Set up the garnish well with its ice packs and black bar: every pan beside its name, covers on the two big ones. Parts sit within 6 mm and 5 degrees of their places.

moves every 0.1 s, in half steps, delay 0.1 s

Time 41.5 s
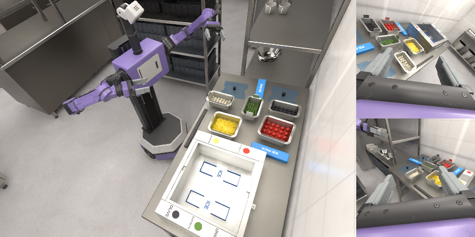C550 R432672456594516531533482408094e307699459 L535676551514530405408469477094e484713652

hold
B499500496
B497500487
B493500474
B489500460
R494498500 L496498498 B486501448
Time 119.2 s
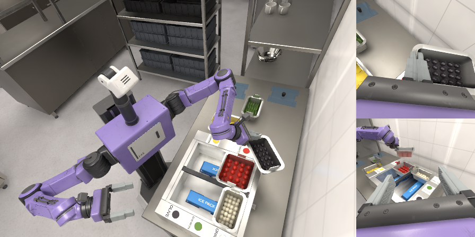C550 R433672308597516520523482404094e309699324 L558701374581558512514501401003e534674449

L422494365498538498500
L420496365498538498500
L420498365498538500500
L420498365498538500500
L420500365498538500500
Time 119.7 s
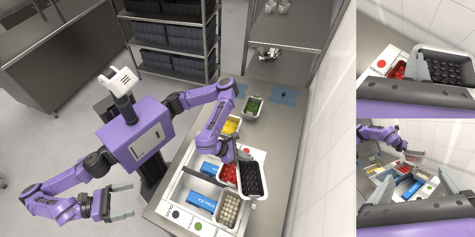C550 R433672308597516520523482404094e309699324 L542700347581558491488501401003e533673428

L420500365498540500500e482524400
L420500367498538500500
L424502377496536500500
L432504391496532500500
L442508409496528500500
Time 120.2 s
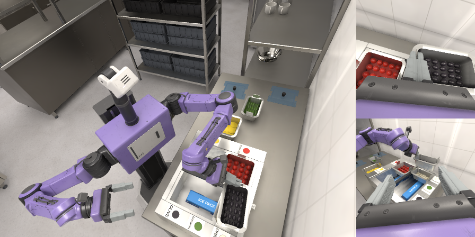C550 R433672308597516520523482404094e309699324 L527701321576558471463501407003e528677409

L455508429498522500500
L471508454498514500500
hold
L494500492
hold
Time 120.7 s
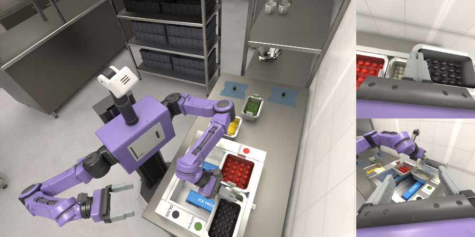C550 R433672308597516520523482404094e309699324 L521702311573558463454501411003e526679402

hold
hold
L498498500496500500500 B497500500
B487500500
B474500500
B460500499
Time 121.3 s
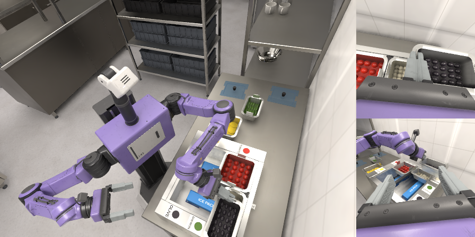C550 R432673309597516520523482404094e306699328 L520703313573558463454501411003e522679406

B449500499
B441500499
B438500499
B437500499
B439500500
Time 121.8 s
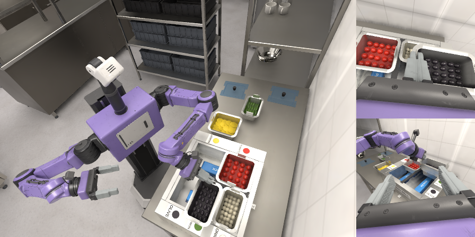C550 R411672332597516520523482404094e285699350 L499702335573557463454500411003e502679428

B445500500
B454500500
B465500499
B479500500
hold
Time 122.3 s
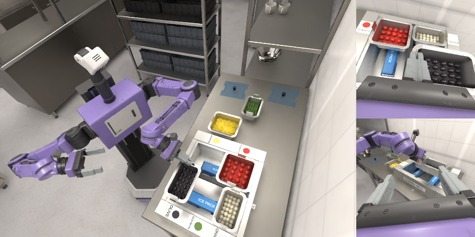C550 R394672350597516520523481404094e270699367 L482702354573557462454500411003e487679444

hold
hold
hold
hold
hold
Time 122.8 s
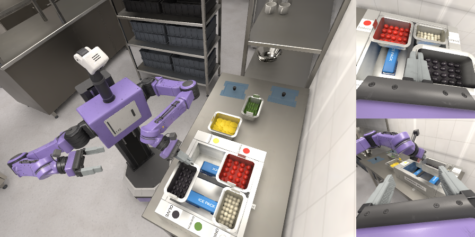C550 R394672350597516520523482404094e270699367 L482702353573558463454501411003e487679444

L500498500
hold
hold
hold
L498518504
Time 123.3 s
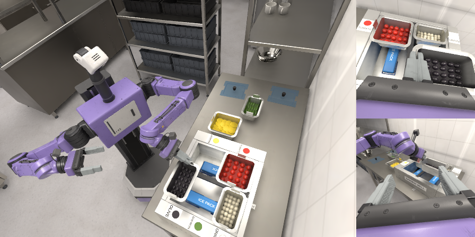C550 R394672350597516520523482404094e270699367 L482702353573558463454500411003e487679444

L496540506
L498560506498500502500
L496566506
L498564504
L496560504
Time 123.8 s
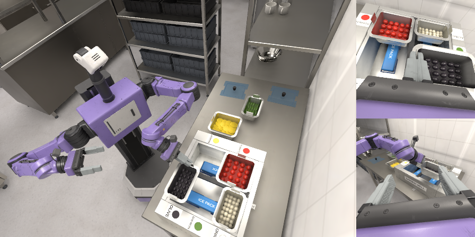C550 R394672350597516520523482404094e270699367 L482711354573558462454500411003e488685445

L498556502
L500552502
L500548500
L500542500
L498538500
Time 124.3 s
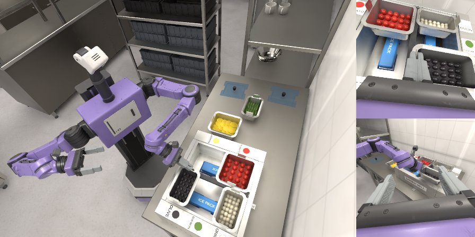C550 R394672350597516520523482404094e270699367 L482723354572558462454500411003e489690445

L498534502
L498530502
L498526502
L500522500
L500518500
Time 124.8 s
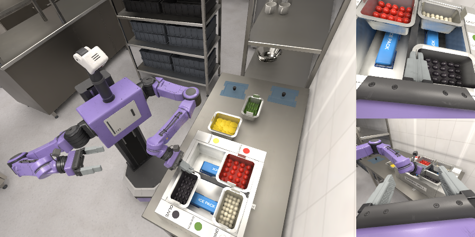C550 R394672350597516520523482404094e270699367 L482730355572558462454500411003e489694444

hold
hold
L498500502
L498500502498500500500
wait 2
L500502500500500500523
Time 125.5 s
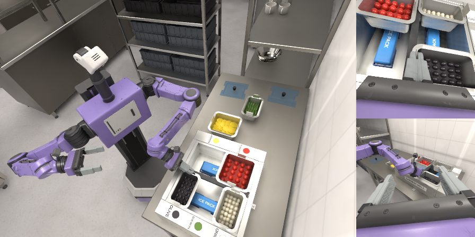C550 R394672350597516520523482404094e270699367 L482732355572558462454499411003e489694444

hold
hold
hold
L500484500
L502454502
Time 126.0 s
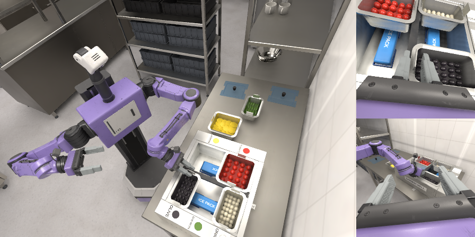C550 R394672350597516520523482404094e270699367 L482732354572558462454500411026e489694444

L512428516
L531416537
L551432563e535480575
L572460587e544498603
L584488601500500498500
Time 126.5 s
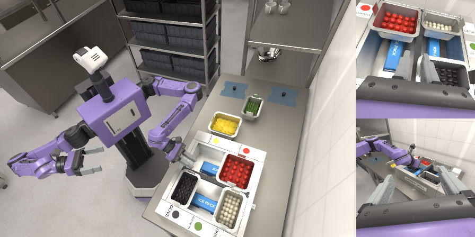C550 R394672350597516520523482404094e270699367 L488718363572558462454499411026e494689455

L590504606
L590510608
L588512608
L588512608498498498500
L588514610
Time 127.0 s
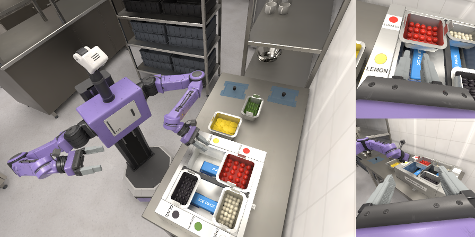C550 R394672350597516520523482404094e270699367 L507720385573557462454499411026e499693483

L590514610
L590512608
L590512608
L588512608500500498500
L588514608
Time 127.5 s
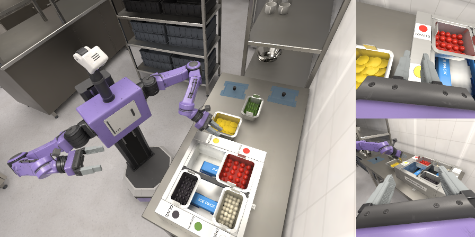C550 R394672350597516520523482404094e270699367 L525723407573556461454499411026e493696512

L588514610
L590514608
L590512610
L590512608500500498500
Re500500498 L590512608e439494561
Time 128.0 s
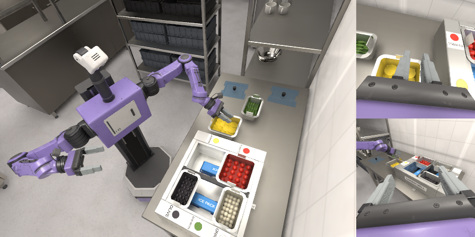C550 R394672350597516520523482404094e270699367 L543725429574556461454500411026e480696531

L588512608
L590512610
L590510610
L590512610498498498500
L590512608
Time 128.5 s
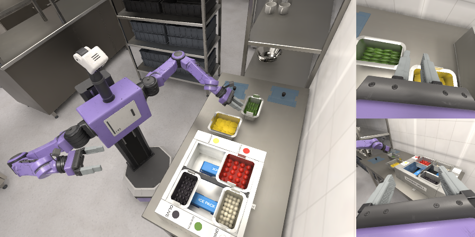C550 R394672350597516520523481404094e270699367 L562728452574555461454500411026e470696540

L588512608
L588514608500500498500e490494504
L588512606
L584514603
L576516593
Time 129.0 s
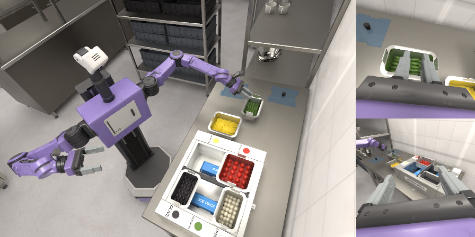C550 R394672350597516520523481404094e270699367 L580731474574554461454500411026e469695541

L561522577
L549528561500498498500
L533526541
L518518524
hold
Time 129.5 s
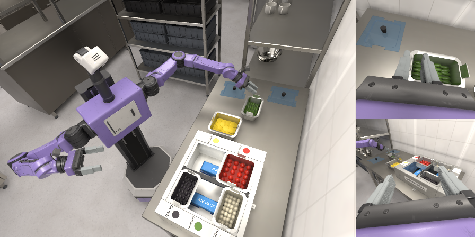C550 R394672350597516520523481404094e270699367 L589736486575554461454500411026e471697539

hold
hold
hold
L506514496500502500506
L512526492
L514536492
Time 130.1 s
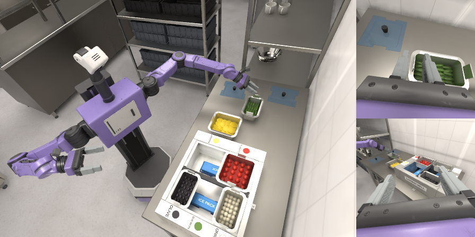C550 R394672350597516520523481404094e270699367 L590738486575554461454500411032e472697538

L512536492
L506534496
L502530498
L500526500
L500522500
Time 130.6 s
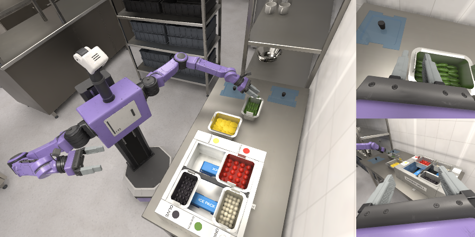C550 R394672350597516520523481404094e270699367 L592745485575554461454500411032e474698536

L500514500
hold
hold
hold
L500500500500500500468
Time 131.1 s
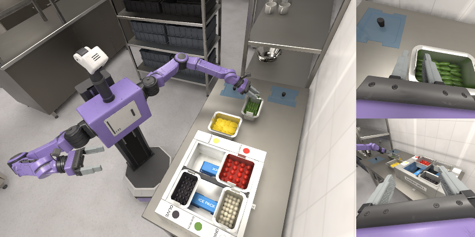C550 R394672350597516520523481404094e270699367 L592746485575554461454500411032e475698536

hold
hold
hold
L500496500
L498470500
L496436496
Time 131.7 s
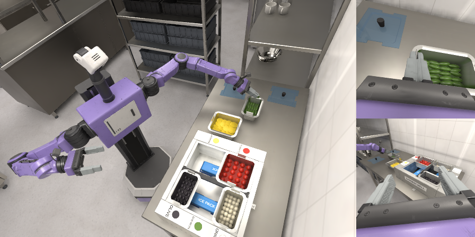C550 R394672350597516520523482404094e270699367 L592746485575554461454500411003e475698536

L490400484e486488514
Re498494502 L479378468e486484510
L465378445
L453392425
L442410405
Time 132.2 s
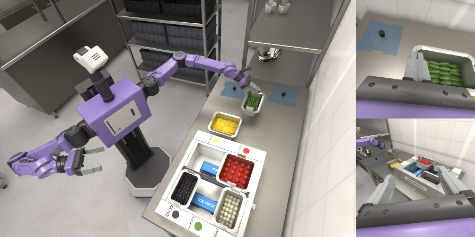C550 R394672350597516520523482404094e270698367 L588727479575554461453501411003e472695538

L436426393
L430440385
L428450381
L428456381
L426460381
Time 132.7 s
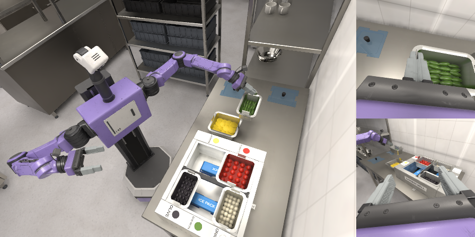C550 R394672350597516520523482404094e270698367 L575713457575554462454501411003e475695536

L426462379
L426462377
L426462377
L426462379
L424464379
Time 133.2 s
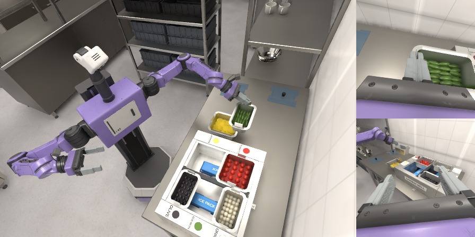C550 R394672350597516520523482404094e270698367 L561706432575554462454501411003e484695526

L424468379e557500417
L424476377
L424484377
L424492375
L424496375496502500500
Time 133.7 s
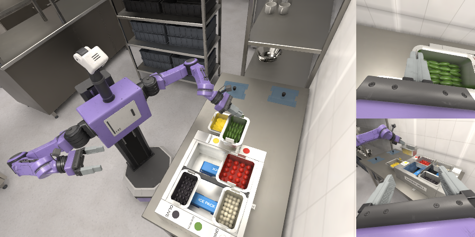C550 R394672350597516520523482404094e270699367 L545701407575554462454501411003e495694506

L424500375
L422500375
L422504377e512488372
L422502377e504490372
Re502502498 L422504377
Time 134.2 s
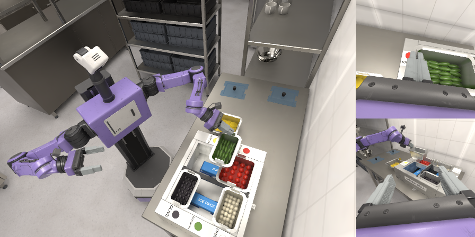C550 R394672350597516520523482404094e270699367 L530702382575553461454500411003e499692481

L424506377
L424510377
L426510379
L430512389
L436514403
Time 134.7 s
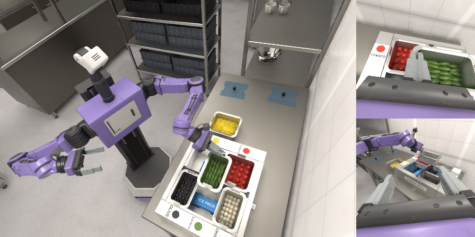C550 R394672350597516520523482404094e270699367 L515704356575553461454500411003e494689455

L449516421
L461516437
L475512460
hold
L496500496
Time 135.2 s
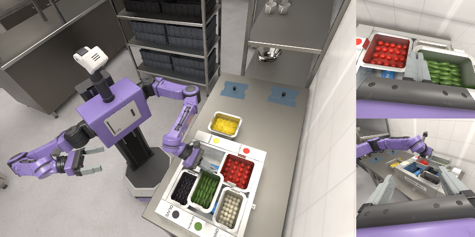C550 R394672350597516520523482404094e270699367 L506707342575553461454500411003e488689443

hold
hold
hold
L500498500498498500500
L500500500
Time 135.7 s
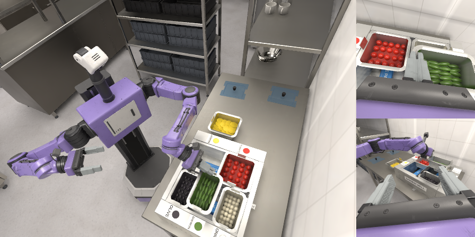C550 R394672350597516520523482404094e270699367 L506707342575553461453500412003e488689443

L498518502
L498538502
L498554502498498502500
L500558502
L500556500
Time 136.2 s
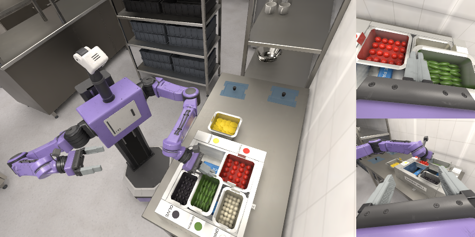C550 R394672350597516520523482404094e270699367 L506715342575554462455500411003e488693443

L498552500
L498550502
L498544502e502528504
L500540502e500532500
L500536500e500528502
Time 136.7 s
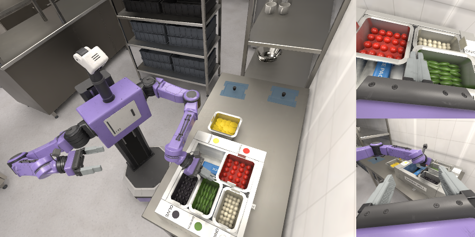C550 R394672350597516520523482404094e270699367 L506725342575554462455500411003e489698443

L498532500
L498528500
L498522502
L500516502
L500510502
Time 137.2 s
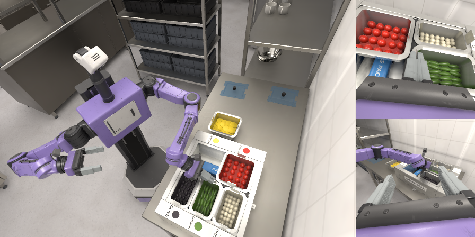C550 R394672350597516520523482404094e270699367 L506731342575553461455499411003e489702443

hold
hold
hold
L500504500498500498523
hold
hold
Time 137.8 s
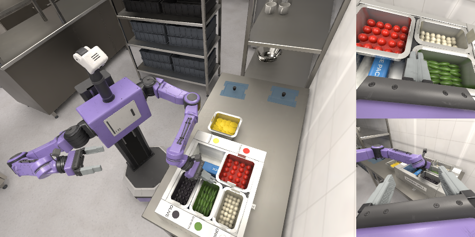C550 R394672350597516520523482404094e270699367 L506731342575554462455499411026e488702443

L500504500
L500498500
L500472502500502498500
L504442506500504498500
L514422526500514498500
L529422550500526500500
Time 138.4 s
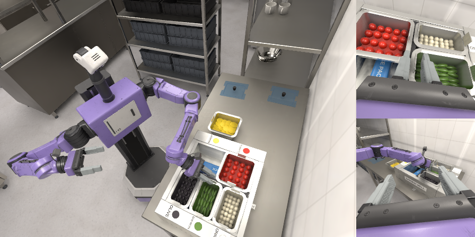C550 R394672350597516520523482404094e270699367 L507724343574554460453499412026e490699445

L541448571500538500500
L551476585502546502500
L554500591502550502500
L554508593502550500500
L552510593502550500500
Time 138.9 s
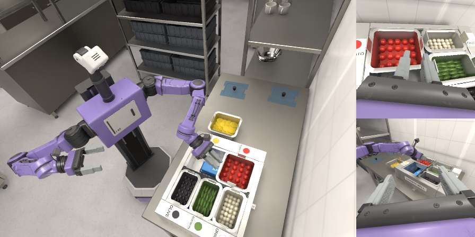C550 R394672350597516520523482404094e270699367 L516719359558555440428500430026e499701474

L552512595502550500500
L552512595502550502500
L552514597502552502500e476500630
L550514597502552502500
L552512597502550500500
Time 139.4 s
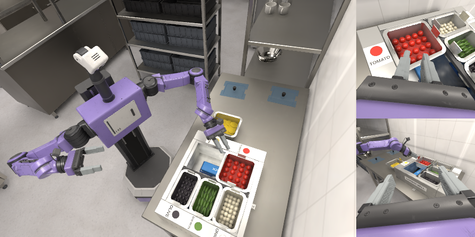C550 R394672350597516520523482404094e270699367 L526722379533557425408501460026e496702502

L552510597502550500500
L554510597502550500500
L552514597502550500500
L550518597500552500500
L550520599500552500500
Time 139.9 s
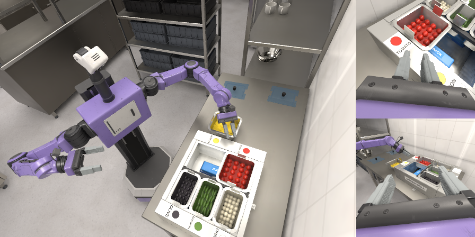C550 R394672350597516520523481404094e270699367 L537725399506559419400501494026e491700515

L550522599500552500500
L548522599500552500500
L546526597502552500500
L544530591502548498500
L539532583502542498500
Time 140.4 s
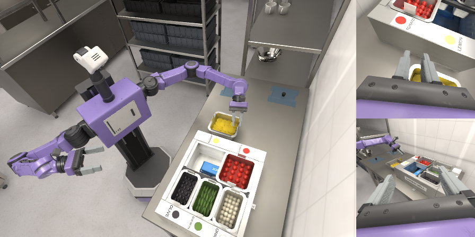C550 R394672350597516520523481404094e270699367 L547730419477559423404501529026e493701512

L533536567502534498500
L525536554502528500500
L515528532502518500500
L506516516
hold
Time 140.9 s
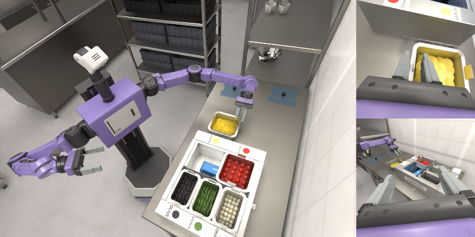C550 R394672350597516520523482404094e270699367 L552736430464559428411502546026e496702504

hold
hold
hold
L496514494502500502506
L494526488
L492536488e500518496
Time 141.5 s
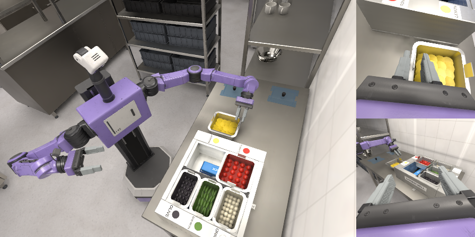C550 R394672350597516520523482404094e270699367 L552737430464560429411501546032e496702503

L494538490
L496536494
L498532498
L500526500
L500520500
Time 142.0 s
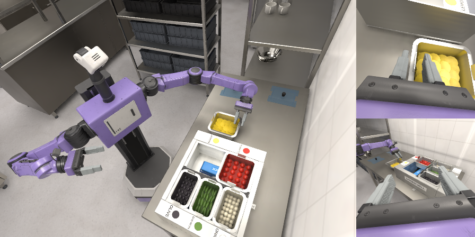C550 R394672350597516520523481404094e270699367 L551744428463560429411500546032e496705503

L500514500
hold
hold
hold
hold
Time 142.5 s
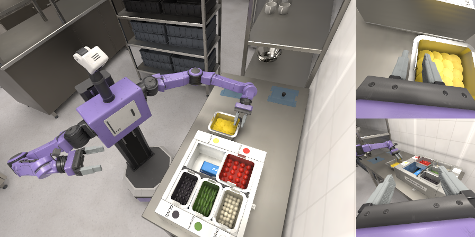C550 R394672350597516520523482404094e270699367 L551747428463560429411500546032e496706503

L500500500500500500468
hold
hold
hold
L500482500
L500454500
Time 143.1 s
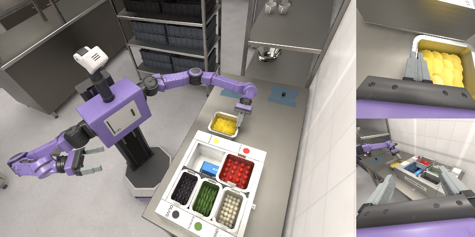C550 R394672350597516520523482404094e270699367 L551747428463560429411500546003e496706503

L496416496500496500500
L488384492500490502500
L480364484500482504500
L476356478500476504500
L472362472500470504500
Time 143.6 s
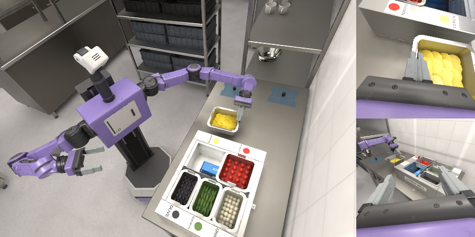C550 R394672350597516520523482404094e270699367 L549725426470560426408501539003e494700509

L463376467500464502500
L459404463500458502500
L453436459500454502500
L451464459500454504500
L451482459500454504500
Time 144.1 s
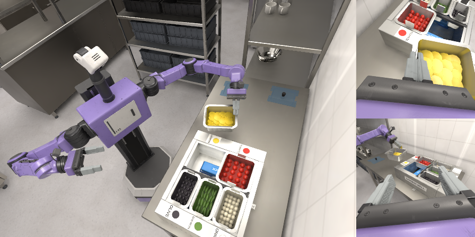C550 R394672350597516520523482404094e270699367 L542707418493560421400501509003e489696519

L451492459500454504500
L451496459500452504500
L451498459500452504500
L451498459500452504500
L451498461500452502500
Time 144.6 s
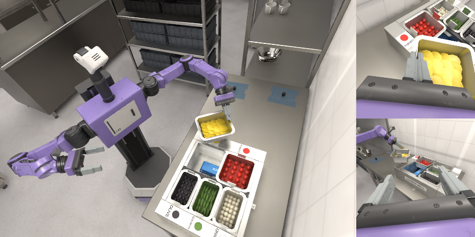C550 R394672350597516520523482404094e270699367 L532707409521561423403501475003e485695524

L451498461500452502500
L451496461498452502500
L449496461498452504500
L451496463498452504500e537510441
L451494463498452504500e541512425
